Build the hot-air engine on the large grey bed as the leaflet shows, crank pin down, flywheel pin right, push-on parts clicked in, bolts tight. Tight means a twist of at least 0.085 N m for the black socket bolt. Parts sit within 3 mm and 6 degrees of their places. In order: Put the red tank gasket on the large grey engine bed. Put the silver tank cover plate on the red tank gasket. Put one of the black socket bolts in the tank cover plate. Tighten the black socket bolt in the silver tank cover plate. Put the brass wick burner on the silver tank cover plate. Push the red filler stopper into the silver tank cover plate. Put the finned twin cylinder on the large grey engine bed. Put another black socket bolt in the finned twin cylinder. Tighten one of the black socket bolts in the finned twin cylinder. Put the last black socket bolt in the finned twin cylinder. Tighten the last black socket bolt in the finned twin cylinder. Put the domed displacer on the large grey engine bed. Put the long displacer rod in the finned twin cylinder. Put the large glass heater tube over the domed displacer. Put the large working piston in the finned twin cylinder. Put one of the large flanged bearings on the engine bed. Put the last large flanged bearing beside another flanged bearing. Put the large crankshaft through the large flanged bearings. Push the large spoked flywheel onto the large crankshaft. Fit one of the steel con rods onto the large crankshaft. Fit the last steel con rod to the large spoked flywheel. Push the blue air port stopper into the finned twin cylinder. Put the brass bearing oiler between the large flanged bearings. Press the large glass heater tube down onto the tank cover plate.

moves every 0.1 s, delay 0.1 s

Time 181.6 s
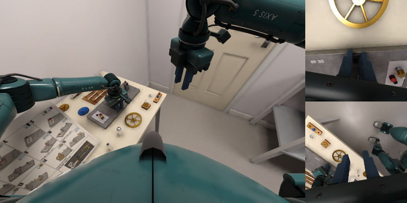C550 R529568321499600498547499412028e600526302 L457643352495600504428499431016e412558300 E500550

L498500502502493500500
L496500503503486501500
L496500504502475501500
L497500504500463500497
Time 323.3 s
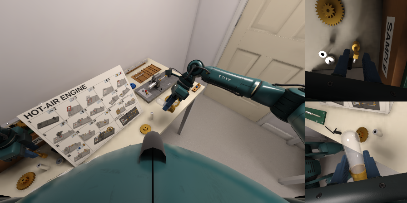C550 R519614332444576468512546588029e603564297 L377636288499600500451500587027e371536227 E500550

hold
L501500499500500500472
hold
L500500500
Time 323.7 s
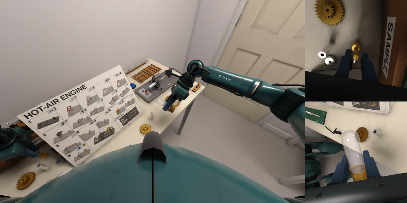C550 R519614332444576468512546588029e603564297 L378636288499600500451499587017e371536228 E500550

hold
hold
hold
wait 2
R507502497504499497500 L500490500
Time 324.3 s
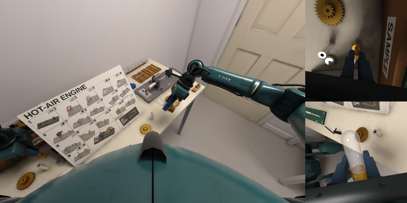C550 R519614332444576468512546588029e603564297 L378636288499600500451499587009e371536228 E500550

R516504493509498493500 L500481500e501498488
R526505489515497489500 L500478500
R534507486519495484500 L500477500
R541509484521494480500 L500471500
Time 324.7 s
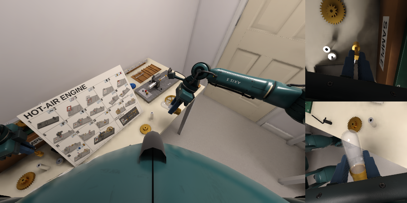C550 R528616328456588480514528595029e609561294 L378628288499600500450499587009e372535224 E500550

R544509483522493478500e526480482 L500465500
R541507484521493479500 L500457500
R534504487517494482500 L500453500
R525503490512496486500 L500460500
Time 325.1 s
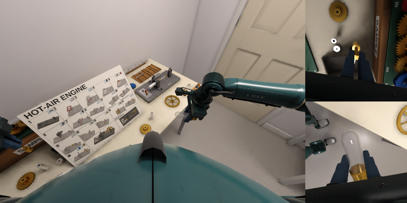C550 R546619321486599508507493600029e620553286 L378611288499600500450499587009e373532217 E500550

R517502494508497491500 L500472500
R509501497504498495500 L500487501
L500497501
hold
